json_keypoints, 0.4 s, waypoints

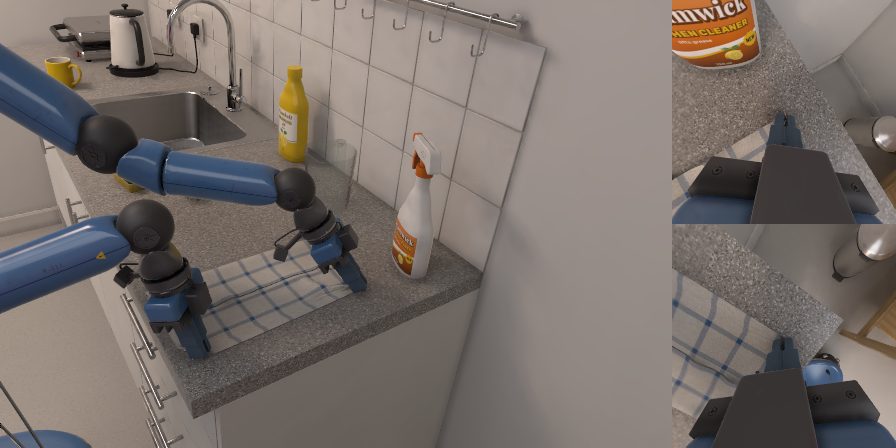R 596 71 17, 27 0 -96, 0 -100 0, 4. L 815 296 19, 57 5 -82, 9 -100 0, 4. Camera 879 -470 631, -12 84 -53, 98 19 7
{"right": {"points": [564.2, 70.9, 132.2, 596.0, 82.9, 16.5, 596.1, 58.6, 16.6]}, "left": {"points": [747.0, 290.6, 117.9, 815.8, 284.6, 19.1, 813.8, 308.0, 19.1]}}

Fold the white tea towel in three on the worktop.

{"right": {"points": [565.3, 70.5, 129.1, 596.4, 81.2, 13.3, 596.5, 61.2, 13.2]}, "left": {"points": [746.7, 293.4, 113.5, 815.5, 289.1, 14.7, 813.8, 309.0, 14.6]}}
